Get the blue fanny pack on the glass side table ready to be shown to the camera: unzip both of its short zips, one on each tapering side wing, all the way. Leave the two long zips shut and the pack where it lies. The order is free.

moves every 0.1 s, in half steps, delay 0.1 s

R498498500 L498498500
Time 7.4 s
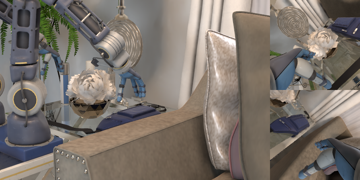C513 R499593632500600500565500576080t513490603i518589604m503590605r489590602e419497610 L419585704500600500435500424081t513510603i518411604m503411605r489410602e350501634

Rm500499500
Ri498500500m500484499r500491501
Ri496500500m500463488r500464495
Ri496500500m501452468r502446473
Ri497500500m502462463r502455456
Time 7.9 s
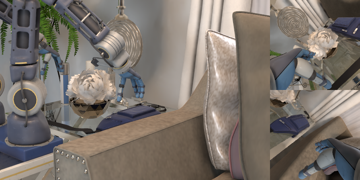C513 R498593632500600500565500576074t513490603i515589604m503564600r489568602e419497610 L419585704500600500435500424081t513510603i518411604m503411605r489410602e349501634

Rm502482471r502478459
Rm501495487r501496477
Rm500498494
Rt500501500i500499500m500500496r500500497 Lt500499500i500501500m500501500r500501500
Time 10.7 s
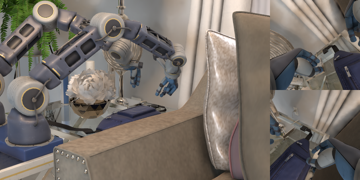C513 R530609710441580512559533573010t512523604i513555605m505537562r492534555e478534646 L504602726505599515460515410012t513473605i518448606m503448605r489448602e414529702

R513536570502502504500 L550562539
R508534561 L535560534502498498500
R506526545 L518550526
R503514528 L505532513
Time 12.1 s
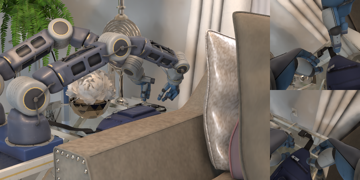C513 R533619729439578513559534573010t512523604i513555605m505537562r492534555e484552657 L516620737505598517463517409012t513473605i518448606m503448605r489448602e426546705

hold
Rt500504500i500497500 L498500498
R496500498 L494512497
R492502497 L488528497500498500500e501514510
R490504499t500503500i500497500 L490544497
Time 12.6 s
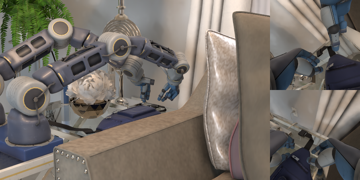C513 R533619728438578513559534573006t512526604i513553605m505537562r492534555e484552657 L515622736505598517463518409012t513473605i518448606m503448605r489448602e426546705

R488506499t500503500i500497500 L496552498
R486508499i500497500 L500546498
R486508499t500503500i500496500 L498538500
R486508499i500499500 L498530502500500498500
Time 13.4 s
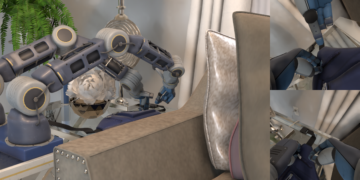C513 R529622728439578513559534574000t513534603i514545604m505537562r492534555e482549657 L514635736506598517464518408011t512472604i518449605m503449605r489448602e429553706

Rt501505498i501495498m500500499r500501500 L498512502
Rt501498501i499502501m500500497r500500498 Lm500500501
Rt502495501i499504501m500500502r500500502 Lt501503501
R496500500t501499500i500501500m499500500r500500499 L496512500
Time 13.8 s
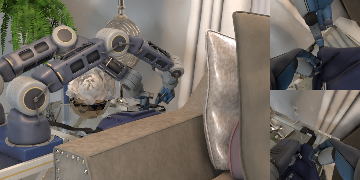C513 R528623728439578513559534574000t512534603i514544604m505537560r492534553e482549657 L515635736506598517464518408011t512471604i518448605m503448605r489448602e430554706

R479508510498500500500t500497501i499503501m500500503r500500502
R460518520496500498500t500498501
R449524525496502498500 Lt501504501
R453526524496502498500 Li500500499
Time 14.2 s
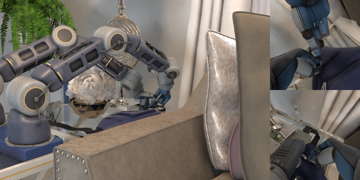C513 R523626731440579511559535573000t512531604i514547606m505537562r492534555e480548658 L515635736506598517464518408011t512471604i518448606m503448606r489448602e429554706

R469524511 Lt501505501
R486522499t500501501i500499500 Lm500501499
R499518490
R501516488t500501500 Lt501502501i500499500m500502499r500503500
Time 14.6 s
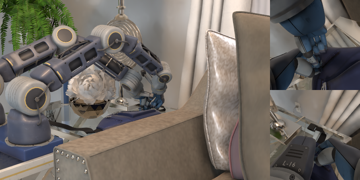C513 R518631733440579511560535572000t513532604i513547606m505537562r492534555e478546661 L515635736506598517464518408011t513472604i518449605m503448605r489448602e430554706

R503510488496500498500 Lt502488496i500506498m500506498r500505500
R505504488494500495500t500499500 Lt503474488i499514495m500510496
R510500483491500493500 Lt506464478i499521490m501513494
R516498477489500491500i500497499 Lt504474484i499515493m501508496
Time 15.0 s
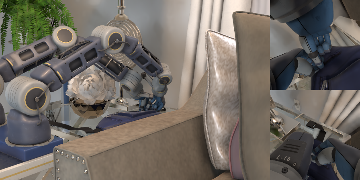C513 R519634730442581509561536571000t513532605i513548606m505537563r492534555e478547661 L514637736505598517464517408000t513460600i517454603m503455603r489453602e430554706

R521496472489500491500i500498499 Lt504485492i500511496m500504499r500501500
R523500468489500491500i500498499 Lt500516506i500493503m499491504r500495500
R523500468 Li498490503m499490504
R525502468 Li498489503m499489504
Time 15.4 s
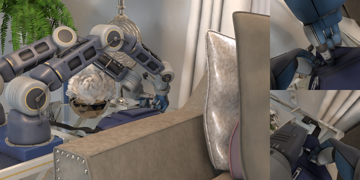C513 R524633724447585502563537568000t513532605i514545605m505537563r492534555e477545661 L514637736506598517464518408000t512461600i519455603m503454603r489451602e430554706

R525502468 Lt500512504i498491503m500490504
R523502470i500501501 Lt500513504i499492502
R519500474i500502501 Lt500515504i499492502m500492503
R516500475 Lt500515504i500492502
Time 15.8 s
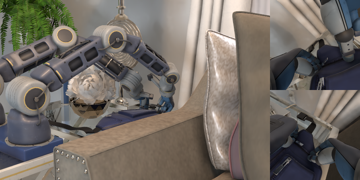C513 R529634718447585502563537568000t513532605i514544605m505537563r492534555e480546658 L514636736506598517464518408005t514465602i517449605m503448606r489448602e430554706

R514500481i499503501 Lt499516503
R510500485t499500500 Lt498517503i501496501
R505490490i499504501 Lt497517503m500503499
R502478496t498500500 Lt497518503m500505498
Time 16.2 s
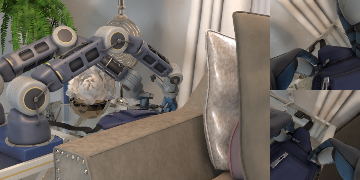C513 R531634715447585502563537568000t514532605i514545605m505537563r492534555e481546656 L515636736506598517464518408011t515468603i517447606m503442607r489448602e430554706

R502460498 Lt497518503i501496500m500506498
R502446496t498499500 Lt496519503
R502440496i499500500 Lt496519503
R502446496t500499500i500499500 Li501497501
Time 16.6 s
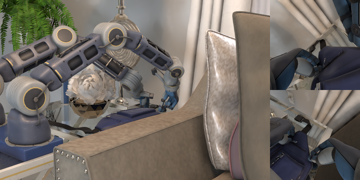C513 R532627714447585502563537568000t512532605i513548606m505537563r492534555e480543655 L515636736506598517464518408011t514471604i517447605m503448605r489448602e430554706

R500458496t501500500e488486501 Lt497518503i501498501
R500472496 Lt497517502i501499501
hold
Li500501500
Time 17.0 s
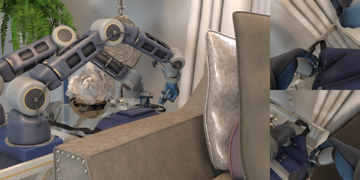C513 R533618714447585502563537568000t512532605i513547606m505537563r492534555e478540654 L515635737506598517464518408015t512474605i518445606m503448605r489448602e429554706

hold
Lt498514501i499501500
hold
R495500506 Lt499513501i499501499
R486506515502500500500 L496516496t499512501i500501499
R477514526506500503500 L496518496
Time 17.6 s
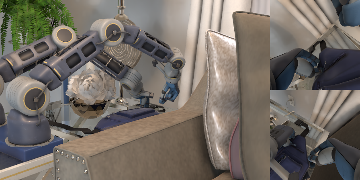C513 R533618714447585502563537568000t512532605i513547606m505537563r492534555e478540654 L515635737506598517464518408015t512476605i517447606m503448605r489448602e429554706

R471522533508500505500 L496520496t499511502i500501500
R466526537507500507500 Lt500511502
R466524539507500507500 L494520497t501510502
R466524541508500505500
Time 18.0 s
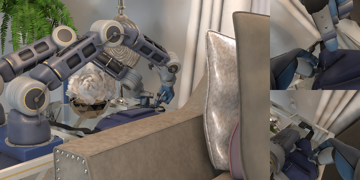C513 R527622721445583506562536570000t512532605i513547606m505537563r492534555e477541656 L515635736506598517464518408015t511475605i517448605m503448605r489448602e430554706

R466526539508498505500
R471522533508500505500 Lt501510501i500502499
R477516526 Lt502509501
R484508517502500502500
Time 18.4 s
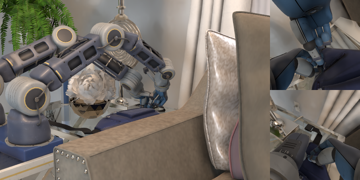C513 R521627728442581509560535572000t512532605i513547606m505537563r492534555e478544659 L515635736506598517464518408014t511475605i517448606m503448605r489448602e429554706

Li501501500
R498498500502500500500 Lt502508502
hold
hold
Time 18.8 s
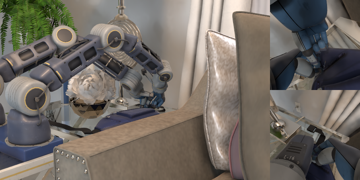C513 R518629731441580511560535572000t512532605i513547606m505537563r492534555e477545660 L515635736506598517464518408013t512474604i518449605m503448605r489448602e429554706

R498506496 Lt503508502i500500501
R499514492
R499518490 Lt503507502i499499501
R501516490 Li499499500
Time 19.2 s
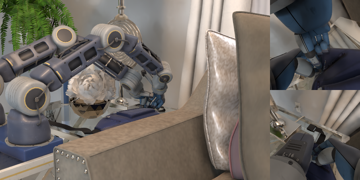C513 R518631730441580511560534572000t512532605i513547606m505537563r492534555e478545659 L515635736506598517464518408013t512474605i518449606m503448605r489448602e429554706

hold
R500502496 Lt503507501i500499499
Ri500499499
Lt504507501
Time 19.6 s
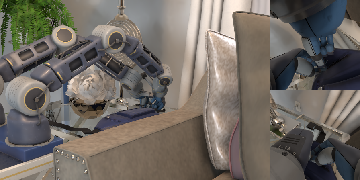C513 R518633729441580511560534573000t513532605i513547606m505537563r492534555e479546659 L515635736506598517464518408013t512474605i517449605m503448605r489448602e429554706

Li500499500
Lt504506501
R500502498
R500508498i500499500
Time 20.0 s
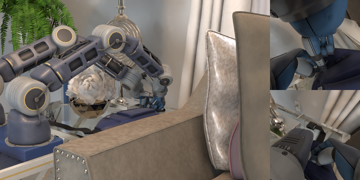C513 R518633729441580511560534572000t513532605i513547605m505537563r492534555e479546659 L515635736506598517464518408013t512474604i517448605m503448605r489448602e429554706

R500508498
hold
Lt504505502
Ri500498500
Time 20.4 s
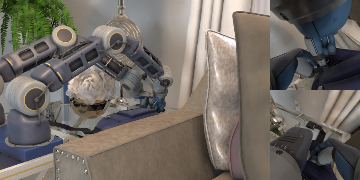C513 R519634729441580511560534572000t513532605i513547605m505537563r492534555e479547659 L514635736506598517464518408013t512474604i517448605m503448605r489448602e429554706

Lt505505502i500500501
R500502498498500500500
R503502494496500498500 Li501500501
R507502491494500495500
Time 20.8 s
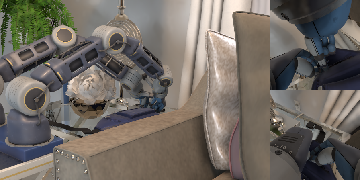C513 R519634729441580511560534572000t513532605i513547606m505537563r492534555e479547659 L514635736506598517464517408013t512473605i517448606m503448605r489448602e429554706

R509500487493500493500i500499499
R507500489494500495500 Lt505505501i500499500
hold
R500500496
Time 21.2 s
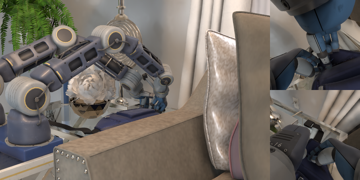C513 R521634728444582508561535571000t513531605i514546605m505537563r492534555e478546660 L514635736506598517464517408012t513473605i518449606m503448605r489448602e429554706

hold
Rt499501500
R503500494496500498500 Lt504505502i499499500
R505500490494500495500t499502499
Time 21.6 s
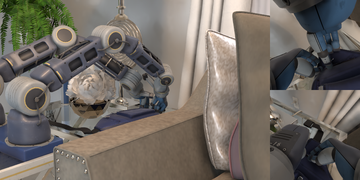C513 R521634727444582508561535571000t513531605i514547605m505537563r492534555e478546660 L514635736506598517464518408012t513473604i518449606m503448605r489448602e429554706

R509500487492500495500 Lt504504502
R514498483491500493500 Li500499500
R518498478493500493500i500499500 Lt504505501
R521498474
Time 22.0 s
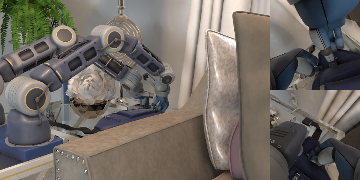C513 R523634725447585503562536569000t513532604i514547605m505537563r492534555e477546661 L515635736506598517464517408012t513472605i517448605m503448605r489448602e429554706

R523500472
R525500474 Lt503506501
R523500474 Lt502506501
R523498474t499502500
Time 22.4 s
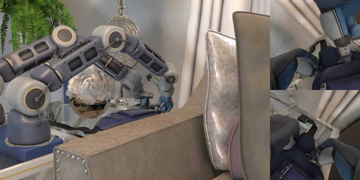C513 R528634720448585502563536569000t513531604i514546605m505537563r492534555e479546659 L515635736506598517464518408011t515472604i517448605m503448605r489448602e429554706

R520498476 Lt500507502
R516500479
R514500483i500500501 Lt499507502
R511498487t498502499
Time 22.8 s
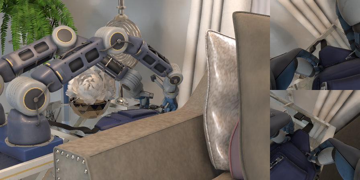C513 R532634715448585502563536569000t513532605i514547605m505537563r492534555e481547656 L515635736506598517464518408011t515472604i517448605m503448605r489448602e429554706

R507492491i500501500 Lt498508502
R503484494i500500499
R500468496 Lt498508502i501501500
R502452498t499499500
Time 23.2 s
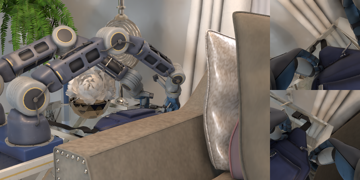C513 R534633713448586502563536569000t512534604i514546606m505537563r492534555e482547655 L515635736506598517464518408011t514472604i517447605m503448605r489448602e429554706

R502444496t501498501 Lt497508502
R502442496 Lt497509502
R503450494
R502464496
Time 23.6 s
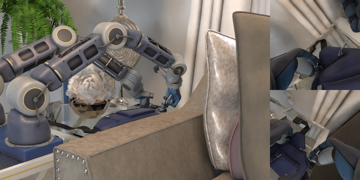C513 R535622713448586502563536569000t512533604i514547605m505537563r492534555e480542653 L515635736506598517464518408011t514472604i518448605m503448605r489448602e429554706

R500480498 Lt496509501i499501499
hold
hold
Lt496510502i500501500
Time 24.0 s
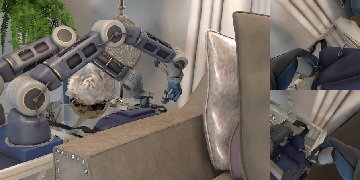C513 R535618712448586502563536569000t513532605i514547605m505537563r492534555e479540653 L515635736506598517464518408011t514472604i518448605m503448605r489448602e430554706

Lt496510502
R498500502t500505500i500496500
R489508511
R482516522t500504500 Lt495510502i500499501
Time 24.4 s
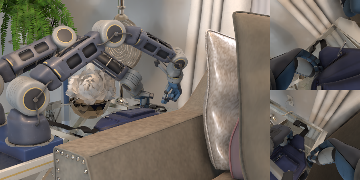C513 R535618712448586502563536569000t513533605i514546606m505537563r492534555e479541653 L515635736506598517464518408010t513472604i518449605m503448605r489448602e430554706

R477520530t501508498i501492498m500500499
R477522530m500500497r500500498 Lt495511502
R477522528t501505498i501495498
R479520526i501496499
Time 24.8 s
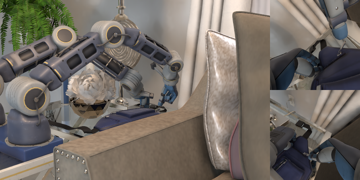C513 R531622718448586502563536569000t512536605i514544606m505537562r492534555e478542656 L515635736506598517464518408010t513471604i517449606m503448605r489448602e430554706

R485520515i501495499
R492522501t501506498i501494498r500500499
R497520494m500500499e499506508
R499518494r500500499e501508506 Lt495512502i501498500
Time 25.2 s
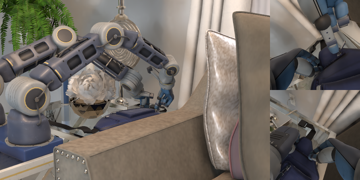C513 R528626721448585502563536569000t513536605i514544606m505537560r492534553e477543658 L515635736506598517464518408010t513471604i517449606m503448605r489448602e430554706

R498516496t500505498i501495498m500500498r500501499
R499514494r500501499
Lt496513502i500498500
Rr500500499
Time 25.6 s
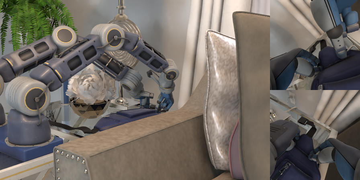C513 R528630720448586502563536569000t513535605i514544606m505537558r492534552e478545659 L515635736506598517464518408011t513472604i518449605m503448605r489448602e430554706

R500498500
hold
Rt500504498i500496499
hold
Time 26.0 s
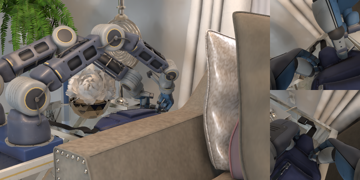C513 R528631720448586502563536569000t513535604i514544605m505537558r492535551e478545659 L515635736506598517464518408011t513472604i518448605m503448605r489448602e430554706

R498504498 Lt496514502
R498514496i501496498
R503518492
R507512489
